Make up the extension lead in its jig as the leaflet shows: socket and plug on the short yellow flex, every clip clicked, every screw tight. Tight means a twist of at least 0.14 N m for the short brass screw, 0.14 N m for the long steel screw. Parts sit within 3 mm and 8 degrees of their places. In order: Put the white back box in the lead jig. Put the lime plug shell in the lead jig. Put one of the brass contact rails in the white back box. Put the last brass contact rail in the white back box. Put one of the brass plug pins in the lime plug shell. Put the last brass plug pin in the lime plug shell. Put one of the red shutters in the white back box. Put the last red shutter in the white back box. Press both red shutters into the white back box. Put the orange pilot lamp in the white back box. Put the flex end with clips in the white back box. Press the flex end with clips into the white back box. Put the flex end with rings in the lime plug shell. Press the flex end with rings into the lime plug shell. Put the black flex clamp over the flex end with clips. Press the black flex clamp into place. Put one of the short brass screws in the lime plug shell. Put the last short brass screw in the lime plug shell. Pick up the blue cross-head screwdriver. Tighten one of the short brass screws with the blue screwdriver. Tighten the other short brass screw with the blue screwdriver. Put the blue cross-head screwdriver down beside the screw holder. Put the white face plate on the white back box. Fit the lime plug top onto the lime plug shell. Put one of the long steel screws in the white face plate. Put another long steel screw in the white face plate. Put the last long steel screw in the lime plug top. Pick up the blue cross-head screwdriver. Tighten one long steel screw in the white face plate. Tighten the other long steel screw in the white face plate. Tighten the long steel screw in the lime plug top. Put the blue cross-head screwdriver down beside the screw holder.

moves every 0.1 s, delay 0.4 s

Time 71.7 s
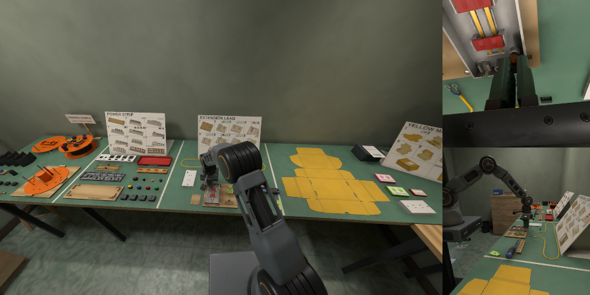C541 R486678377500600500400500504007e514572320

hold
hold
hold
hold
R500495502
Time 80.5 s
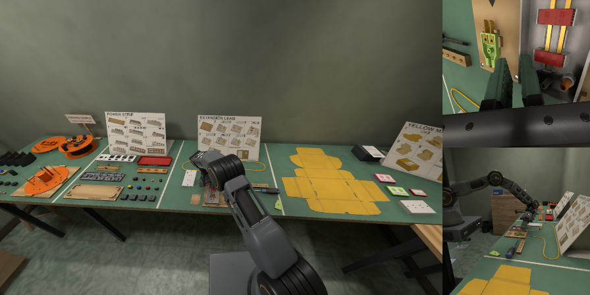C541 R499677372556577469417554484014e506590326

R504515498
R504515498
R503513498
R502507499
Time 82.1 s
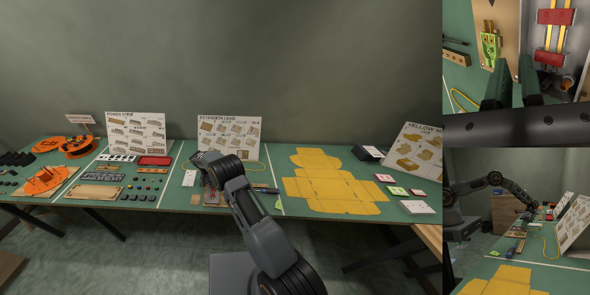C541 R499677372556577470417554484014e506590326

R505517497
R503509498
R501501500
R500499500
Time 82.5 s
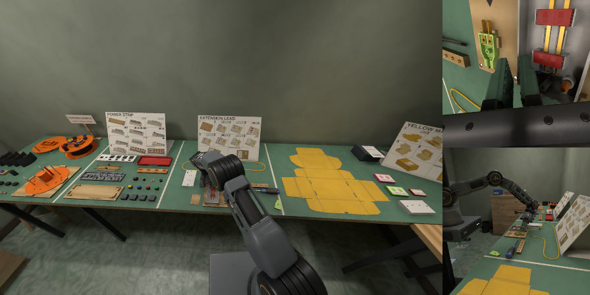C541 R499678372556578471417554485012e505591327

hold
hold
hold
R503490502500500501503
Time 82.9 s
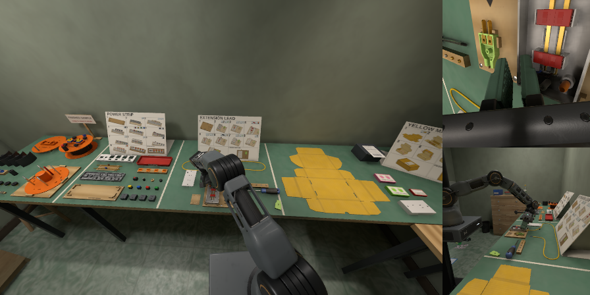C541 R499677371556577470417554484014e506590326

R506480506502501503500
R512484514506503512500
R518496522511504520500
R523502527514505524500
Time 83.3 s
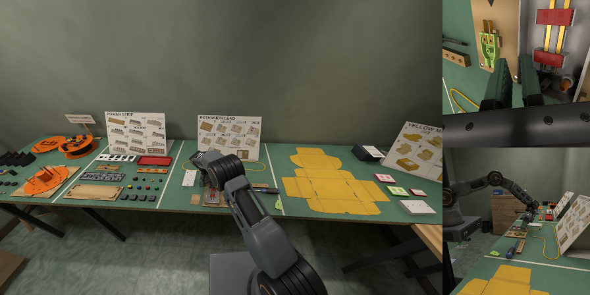C541 R499677371556577470417554484015e506589326

R523502529515505525500
R522502529516505524500
R520503527516505521500
R515510519512503514500
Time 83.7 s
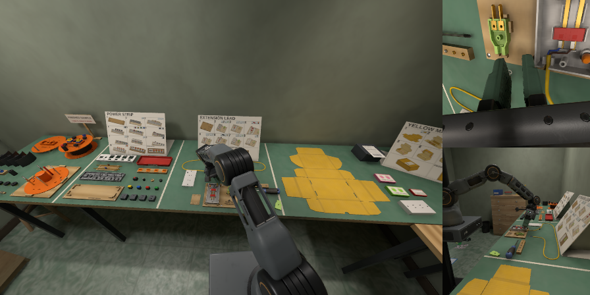C541 R503672377541588475409540491018e513581325

R509516511506502507500
R503513505502501503500
R501504502
hold
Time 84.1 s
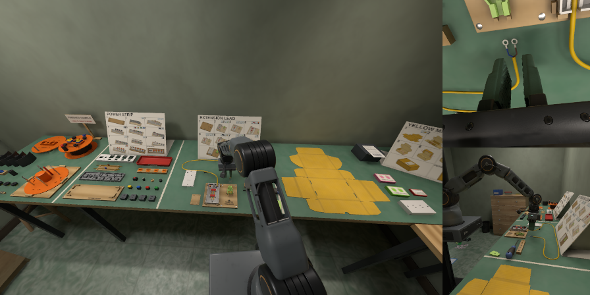C541 R513673391504600497400504505018e528573326

R501500500
hold
hold
R500504508
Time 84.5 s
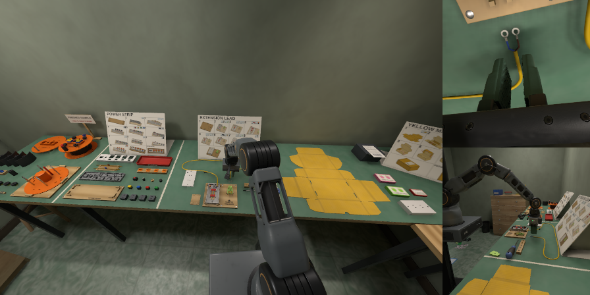C541 R515677393500600500400500506018e529575327

R500509516500499500500
R501512519500498500500
R501512517
R501513511
R500513505
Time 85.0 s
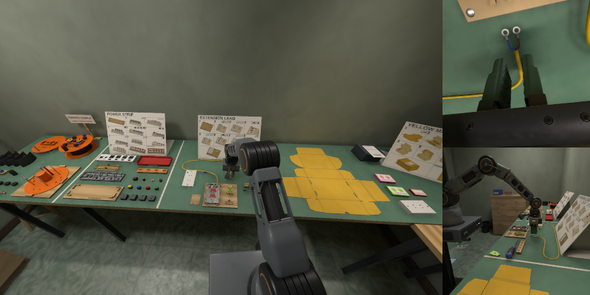C541 R515678395500600500400500506018e529578329

R500508501
hold
hold
R500500500500500500483
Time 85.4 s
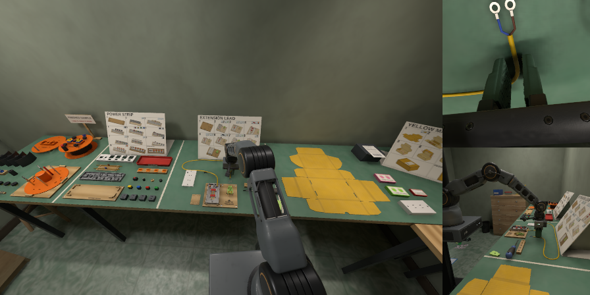C541 R516683401500600500400500504018e529585332

hold
hold
hold
hold
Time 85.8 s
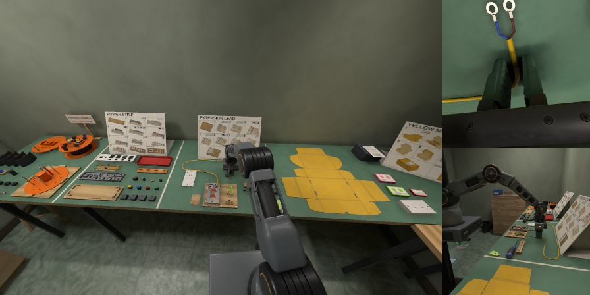C541 R516685401500600500400500504018e529586333

hold
hold
hold
hold
hold
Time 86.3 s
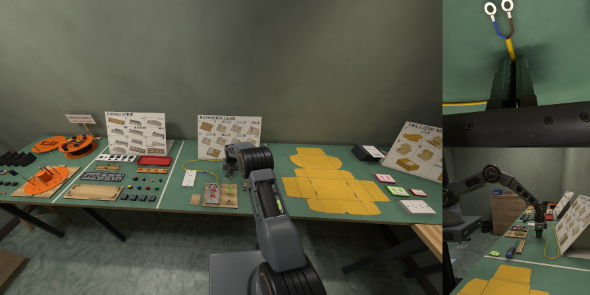C541 R516685401500600500400500504005e529586333

R499490497
R499480491
R498481474
R497490458
R497495458
R498497467
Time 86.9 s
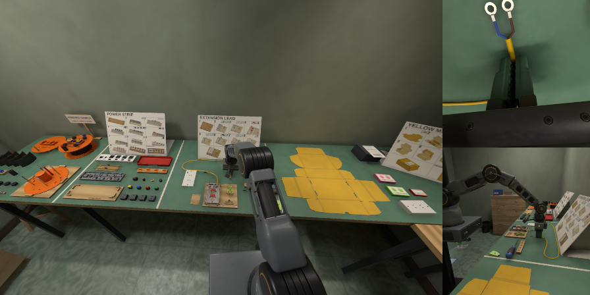C541 R515683400500600500400500504005e529582331

R499499482499499500500
R500499494
hold
hold
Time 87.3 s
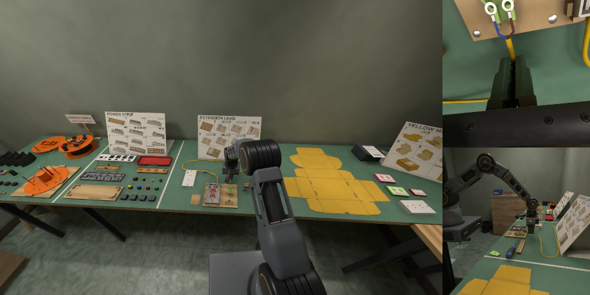C541 R515678385500600501400500504005e529569323

hold
R500505501
R500508501
R500508501
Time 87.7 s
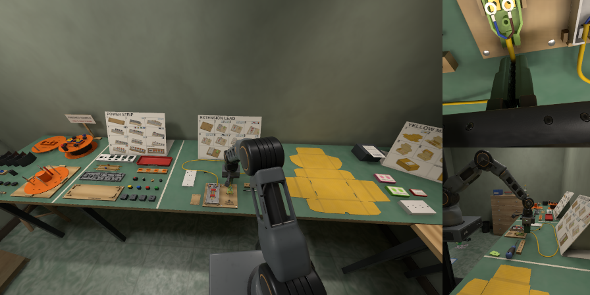C541 R514678382500600500400500503005e529569322

R500506500
hold
hold
hold
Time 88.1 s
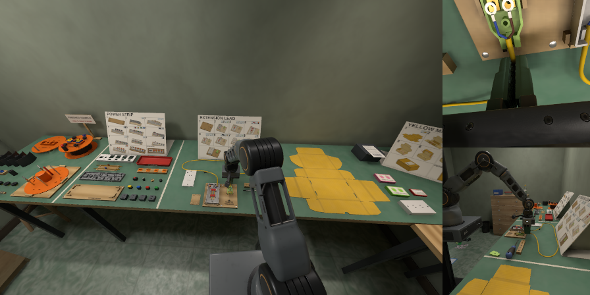C541 R514680382500600500400500503005e528570323

R500500500500500500510
hold
hold
hold
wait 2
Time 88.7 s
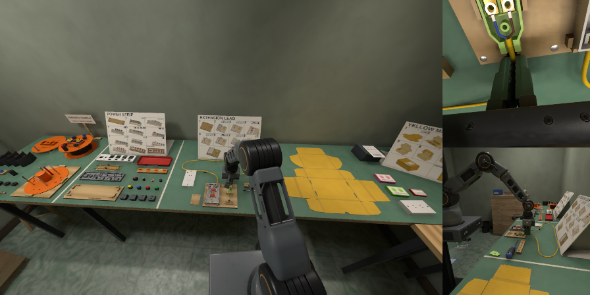C541 R514681382500600500400500503005e528571324

R501497499500500498500
R502491498500500496500
R502489495500500490500
R504494492499500482500
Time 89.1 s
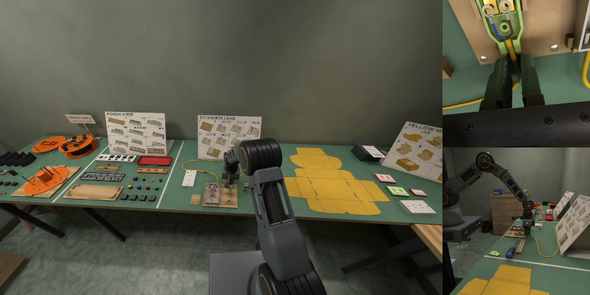C541 R514681382500600500400500503015e528571324

R504498490499500477500
R505499490499501475500
R505498491499500477500
R504498493499500481500
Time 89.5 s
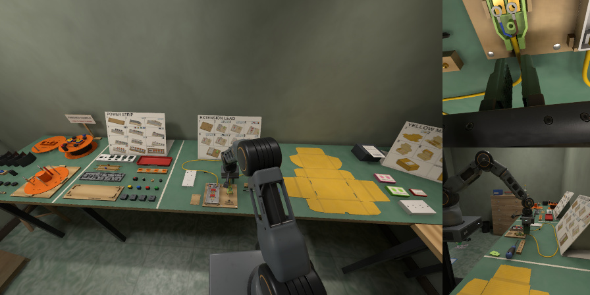C541 R515678380515599499401515503015e525569322

R502499495500500488500
hold
R501500499500500499500
hold
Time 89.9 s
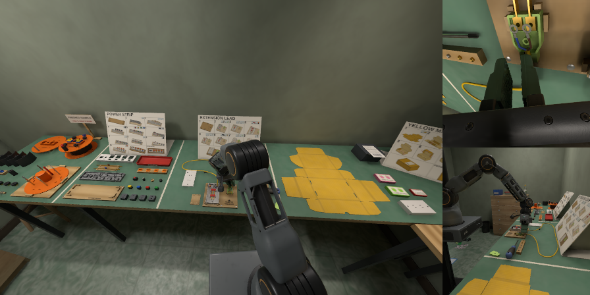C541 R517677376546589498411546503015e518573322

hold
R500503500
R500505500
R500504500
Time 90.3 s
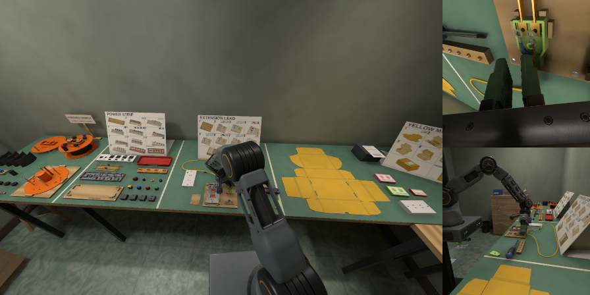C541 R518677375550587499413550503015e517573322

hold
hold
R500502499500503500500
R500502499500505500500
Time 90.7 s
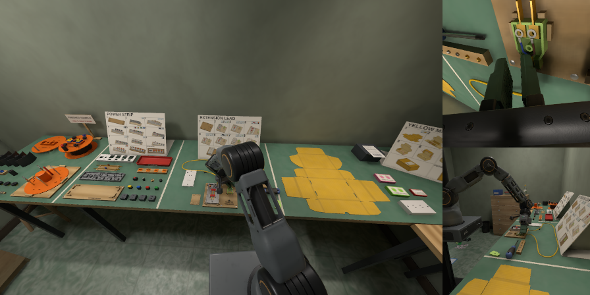C541 R518678375550587499413550503014e516574322

hold
hold
R501506500
R502510500
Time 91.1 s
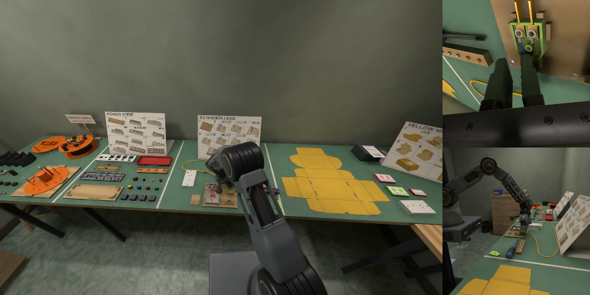C541 R518678375550587497414550505014e516574322

R503512500
R503514499
R504514499
R504513499
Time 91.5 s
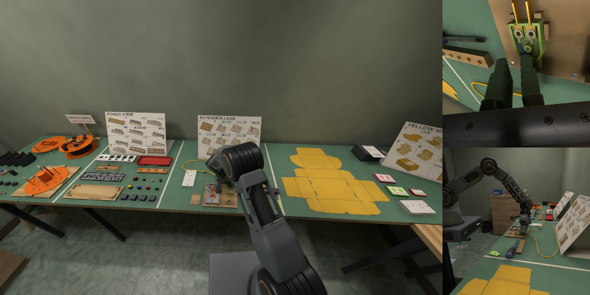C541 R518679376550587497414550507013e516575323

R502507499
R501502500
R500501500
hold
hold
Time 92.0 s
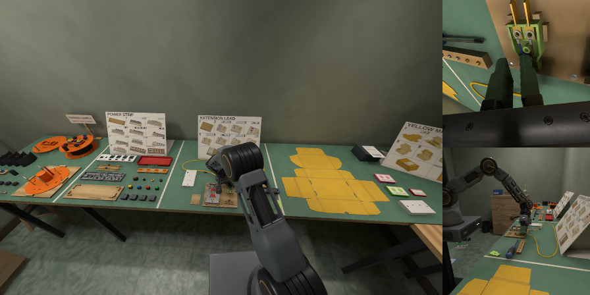C541 R518679376549587497413550507013e516575324

R497489502500500500516
R491479507500500502500
R474483520501500509500
R457495532501499517500
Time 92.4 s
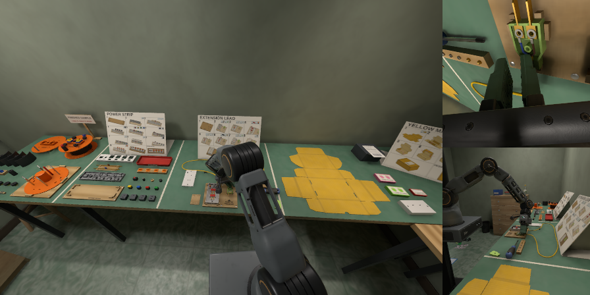C541 R518679375550587496414550507014e516574323

R447501540501498521500
R444501542502498522500
R444501543502498521500
R447502541502499520500
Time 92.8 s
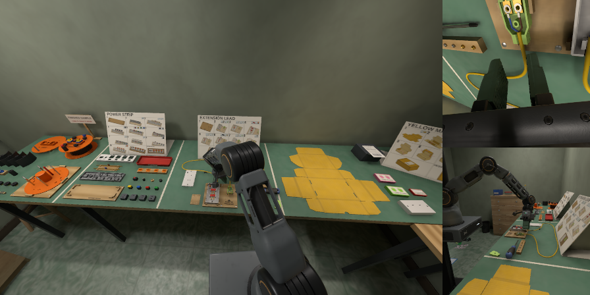C541 R507673383538592497408539507030e515575323

R461507530501499516500
R476510519501499510500
R489507510
R496503504501500502500
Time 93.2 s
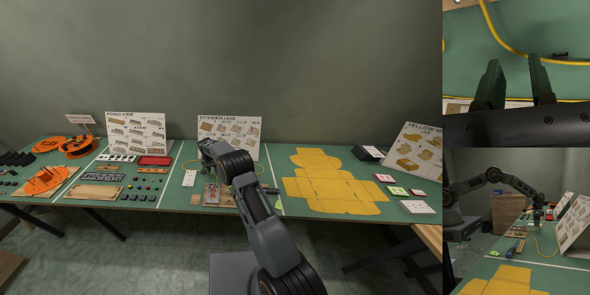C541 R483673400509600499401509505030e512591329

hold
hold
R498504488500505500497
R496508477500509500500
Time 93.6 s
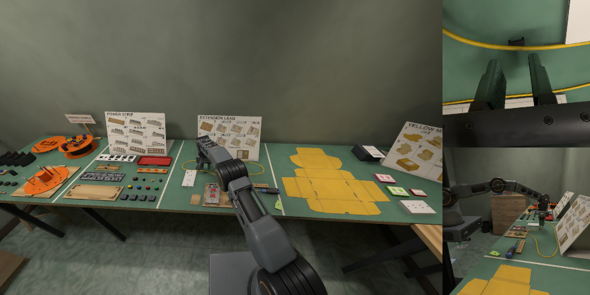C541 R477676405500600500400500504030e511601332

R496509476500509500500
R497511482500508500500
R498514491
R499514498
